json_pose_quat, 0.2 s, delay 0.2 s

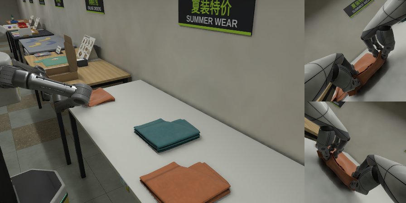R 541 -63 839, 53 6 -85, 82 24 53, 0, tips 17 39 134, 26 54 136, 8 56 138, -12 51 131. L 541 53 840, 53 -7 -85, -82 24 -53, 0, tips 17 -40 134, 27 -55 136, 10 -57 138, -11 -52 131. Base. Camera -52 -1785 1587, 52 75 -40, 81 -58 -4
{"right": {"position": [0.541, -0.063, 0.839], "rotation": [0.197, 0.585, 0.762, 0.194], "gripper": 0.000, "thumb": [0.017, 0.039, 0.134], "index": [0.026, 0.054, 0.136], "middle": [0.008, 0.056, 0.138], "ring": [-0.012, 0.051, 0.131]}, "left": {"position": [0.541, 0.053, 0.840], "rotation": [0.195, -0.584, 0.763, -0.195], "gripper": 0.000, "thumb": [0.017, -0.040, 0.134], "index": [0.027, -0.055, 0.136], "middle": [0.010, -0.057, 0.138], "ring": [-0.011, -0.052, 0.131]}, "base": [0.000, 0.000, 0.000]}

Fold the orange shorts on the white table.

{"right": {"gripper": 0.041, "thumb": [0.014, 0.020, 0.134], "index": [0.025, 0.081, 0.135], "middle": [0.006, 0.079, 0.135], "ring": [-0.012, 0.077, 0.132]}, "left": {"rotation": [0.195, -0.584, 0.763, -0.196], "gripper": 0.041, "thumb": [0.013, -0.020, 0.134], "index": [0.025, -0.081, 0.135], "middle": [0.007, -0.078, 0.135], "ring": [-0.011, -0.079, 0.132]}}
